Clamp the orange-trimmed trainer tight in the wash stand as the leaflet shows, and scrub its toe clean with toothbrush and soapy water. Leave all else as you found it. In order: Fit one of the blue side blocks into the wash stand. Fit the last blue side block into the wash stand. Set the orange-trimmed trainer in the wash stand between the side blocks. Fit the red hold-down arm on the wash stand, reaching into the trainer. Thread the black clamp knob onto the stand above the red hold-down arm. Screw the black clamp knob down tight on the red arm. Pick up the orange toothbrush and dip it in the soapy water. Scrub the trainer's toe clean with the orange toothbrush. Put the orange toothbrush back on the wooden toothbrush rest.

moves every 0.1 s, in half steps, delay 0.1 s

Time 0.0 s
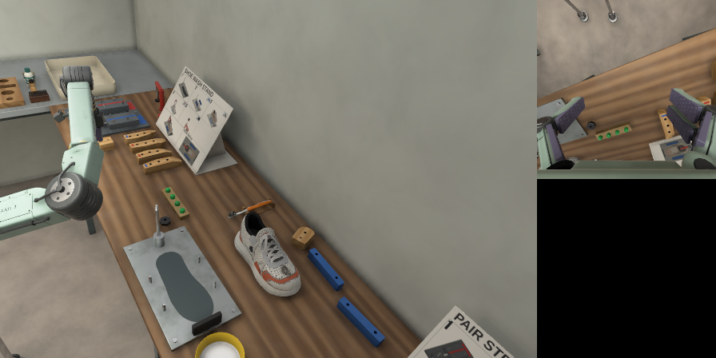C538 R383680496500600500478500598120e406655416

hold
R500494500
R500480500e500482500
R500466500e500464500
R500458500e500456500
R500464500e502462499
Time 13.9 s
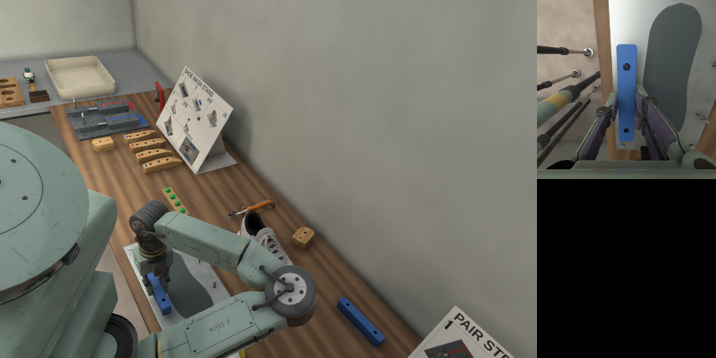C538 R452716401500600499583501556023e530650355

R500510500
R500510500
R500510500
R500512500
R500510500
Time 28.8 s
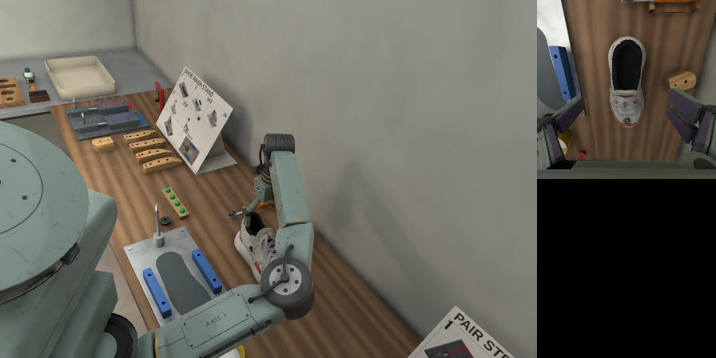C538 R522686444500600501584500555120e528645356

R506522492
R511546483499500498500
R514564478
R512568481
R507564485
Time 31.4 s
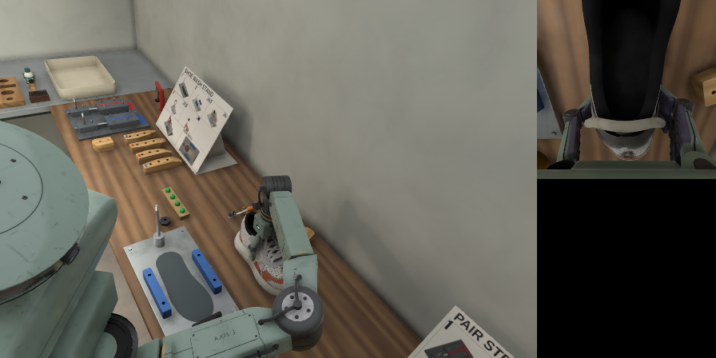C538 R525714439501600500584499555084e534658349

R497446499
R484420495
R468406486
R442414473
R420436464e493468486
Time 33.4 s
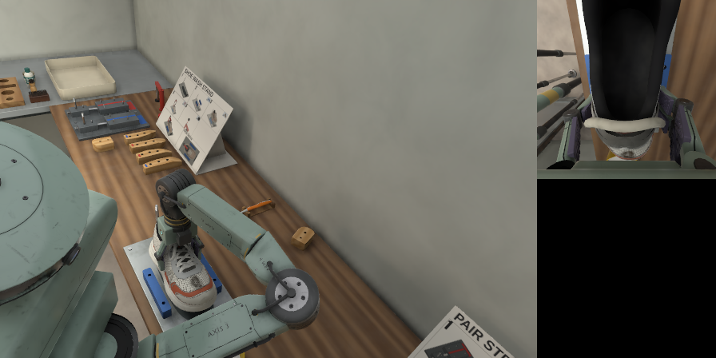C538 R465700413500600500583500555084e530646350

hold
R500498500500498500500
R500502500
R500508500
R500510500
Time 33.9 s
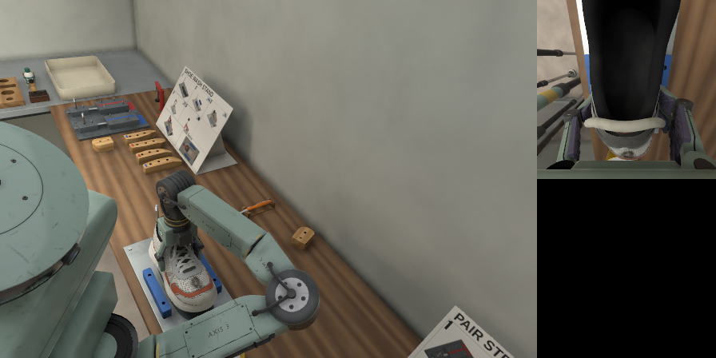C538 R466701413500600500583500556084e530646350

R502508499
R502508499
R500510500
R500510500
R500510500
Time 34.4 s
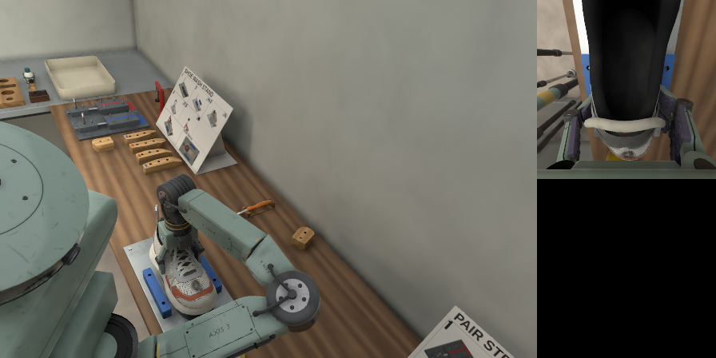C538 R466703413500600500583500556084e531647350

R500508500
R500508500
R500510500
R500510500
R500510500
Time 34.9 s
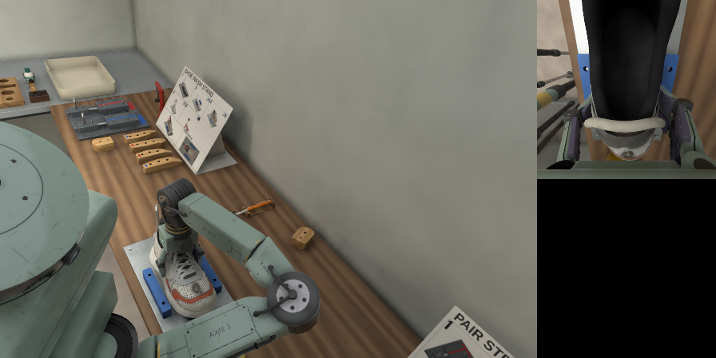C538 R466706413500600500583500556084e531648350

R500508500
R499508498
R499510498
R500510500
R500508500
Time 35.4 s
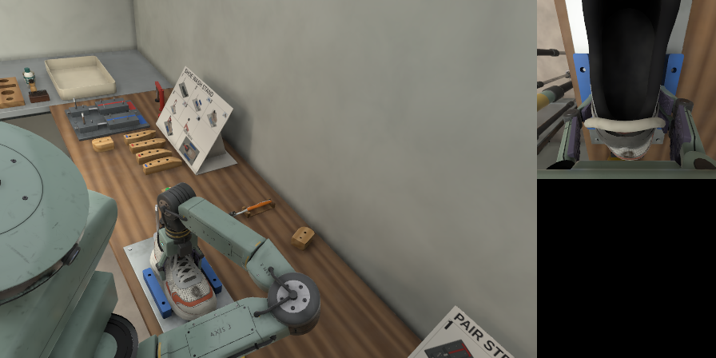C538 R466710413500600500583500556084e531650351

R500508500
R500508500
hold
hold
R500498500500500500500
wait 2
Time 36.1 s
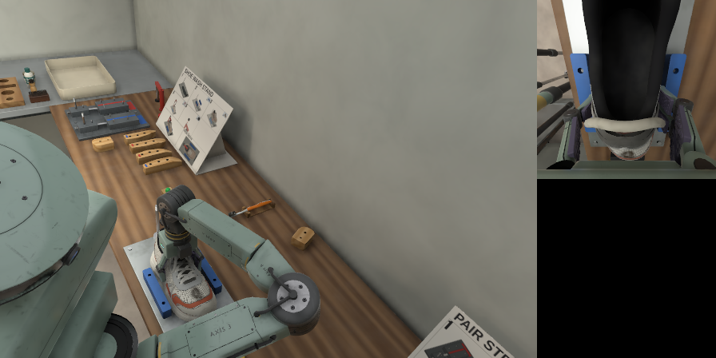C538 R466711413501600500583499556084e531650351

hold
hold
hold
R500500500501500502526
hold
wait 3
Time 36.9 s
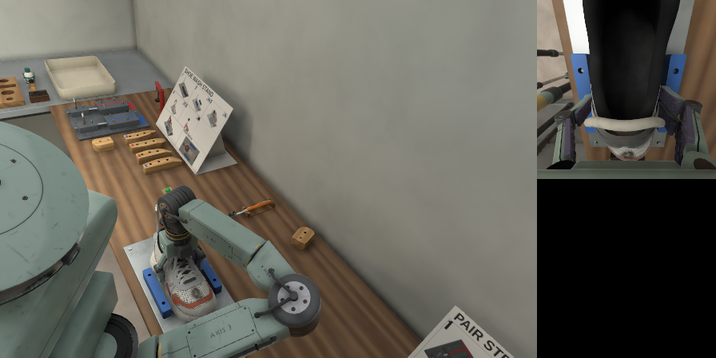C538 R466711413500600501583500556099e532650351

hold
hold
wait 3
R500476500
R500448500
R501428502
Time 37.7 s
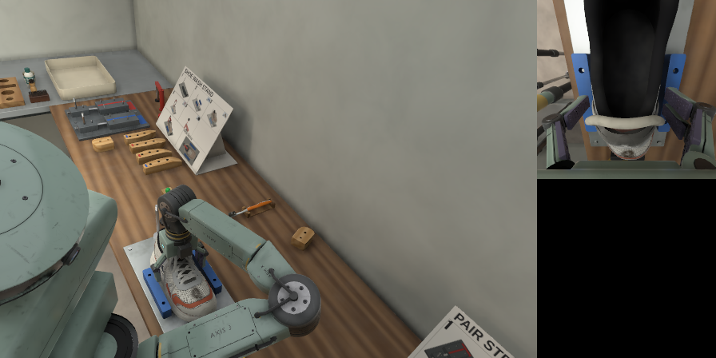C538 R466711413500600500583500556110e531650350

R503416501499500498460
R511406507500500500460
R520404516500506500460
R532430525502528499460
R536462530506550500460e499492492
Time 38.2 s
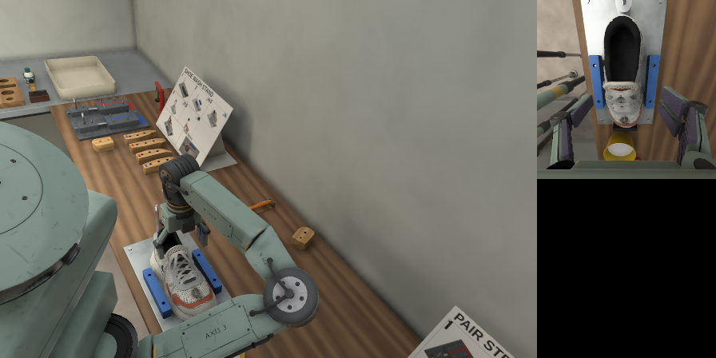C538 R468686414500600501584499554097e528640348

R540484531508564499460e507510496
R537496528508566499460e503500490
R537500528508566499466e502500493
R537500528508566499500e506508498
R537502528509566501500e501500496
